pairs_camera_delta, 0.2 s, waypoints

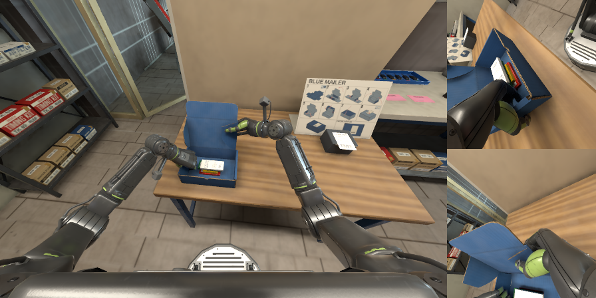R 19 -86 643, -93 22 30, 16 -49 86, 4, tips 13 37 124, 18 54 125, 1 57 124, -13 60 120, -27 64 109. L -172 89 708, -22 37 90, -97 -17 -16, 12, tips 16 -26 123, 17 -62 123, 7 -45 65, -10 -44 60, -22 -41 53. Base. Head 0 50. Camera 623, 0 -64 -77

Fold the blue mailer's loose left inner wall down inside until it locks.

R: position x=-1 y=+3 z=+2 rotation rx=-0.6 ry=+0.2 rz=-0.1 grip=-4 thumb thumb_x=+9 thumb_y=+33 thumb_z=-17 index index_x=+1 index_y=-16 index_z=-8 middle middle_x=+4 middle_y=-16 middle_z=-9 ring ring_x=+0 ring_y=-1 ring_z=+0 little little_x=+0 little_y=+0 little_z=+0 | L: position x=+1 y=+1 z=+0 grip=+12 thumb thumb_x=-1 thumb_y=+5 thumb_z=+1 index index_x=-2 index_y=-14 index_z=+2 middle middle_x=+0 middle_y=+1 middle_z=+8 ring ring_x=+0 ring_y=+2 ring_z=+3 little little_x=+1 little_y=+2 little_z=+5 | base forward=+0 left=+0 turn_left=+0.0
